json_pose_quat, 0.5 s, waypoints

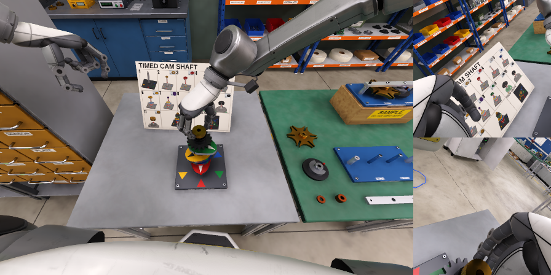R 436 63 237, 0 0 -100, -58 81 0, 33, tips 14 26 134, 26 75 135, 6 74 135, -11 47 60. L 460 334 368, -11 -20 -97, -89 46 0, 34, tips 14 -16 125, 16 -86 126, 7 -47 80, -11 -44 71. Base. Head 6 53. Camera 129 10 616, 59 6 -80, 10 -100 0
{"right": {"position": [0.436, 0.063, 0.237], "rotation": [0.001, 0.304, -0.953, 0.002], "gripper": 0.033, "thumb": [0.014, 0.026, 0.134], "index": [0.026, 0.075, 0.135], "middle": [0.006, 0.074, 0.135], "ring": [-0.011, 0.047, 0.060]}, "left": {"position": [0.460, 0.334, 0.368], "rotation": [0.099, 0.516, -0.849, 0.059], "gripper": 0.034, "thumb": [0.014, -0.016, 0.125], "index": [0.016, -0.086, 0.126], "middle": [0.007, -0.047, 0.080], "ring": [-0.011, -0.044, 0.071]}, "base": [0.000, 0.000, 0.000], "head": [0.097, 0.926]}

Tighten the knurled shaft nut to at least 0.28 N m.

{"right": {"position": [0.434, 0.063, 0.237], "rotation": [0.002, -0.241, -0.970, 0.000], "gripper": 0.018, "thumb": [0.015, 0.056, 0.124], "index": [0.024, 0.060, 0.131], "middle": [0.006, 0.060, 0.130], "ring": [-0.011, 0.046, 0.060]}, "left": {"rotation": [0.099, 0.516, -0.849, 0.058], "thumb": [0.013, -0.017, 0.125], "index": [0.016, -0.086, 0.127]}}
